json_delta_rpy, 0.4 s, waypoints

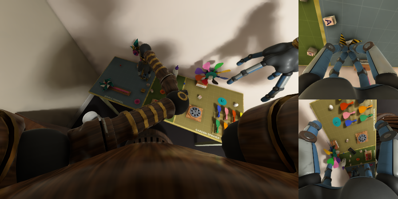R 377 -529 359, 0 1 -100, -8 100 1, 195, tips 0 -110 179, 110 0 179, 0 110 179, -110 0 179. L 695 -2 37, 12 2 -99, -46 89 -4, 14, tips 0 19 177, 15 0 176, 0 -15 176, -15 0 176. Camera 96 -8 762, 43 -2 -90, -5 -100 0

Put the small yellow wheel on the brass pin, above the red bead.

{"right": {"position": {"x": 0.0, "y": -0.2, "z": 0.0}, "index": {"index_x": 0.3, "index_y": 0.0, "index_z": 0.1}, "middle": {"middle_x": 0.0, "middle_y": 0.3, "middle_z": 0.1}, "ring": {"ring_x": 0.1, "ring_y": 0.0, "ring_z": 0.1}}, "left": {"position": {"x": 0.3, "y": 1.1, "z": -15.3}, "rotation": {"roll": -0.1, "pitch": 0.7, "yaw": -0.8}, "grip": 0.11, "thumb": {"thumb_x": 0.0, "thumb_y": 2.1, "thumb_z": 2.2}, "index": {"index_x": 6.0, "index_y": 0.0, "index_z": 3.3}, "middle": {"middle_x": 0.0, "middle_y": -5.7, "middle_z": 3.4}, "ring": {"ring_x": -5.7, "ring_y": 0.0, "ring_z": 3.4}}}
